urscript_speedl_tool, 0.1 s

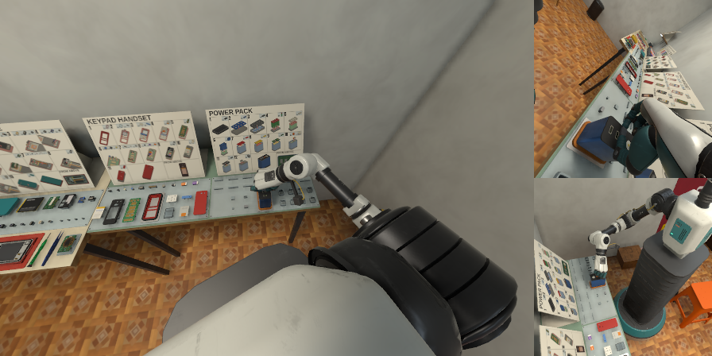R -13 607 368, -10 96 26, -99 -7 -10, 5, tips 18 32 106, 18 60 107, 7 45 64, -10 42 58, -22 41 52. Base. Head -29 54. Camera 1507, 0 82 57, 100 0 0

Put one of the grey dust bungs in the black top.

speedl(in_tool([-0.001, -0.006, 0.025, -0.21, 0.15, 0.07]), a=5)
rq_move(252)
set_thumb([0.000, 0.000, 0.000])
set_index([0.000, 0.000, 0.000])
set_middle([0.000, 0.000, 0.000])
set_ring([0.000, 0.000, 0.000])
set_little([0.000, 0.000, 0.000])
set_base([0.000, 0.000, 0.00])
set_head([0.00, 0.00])
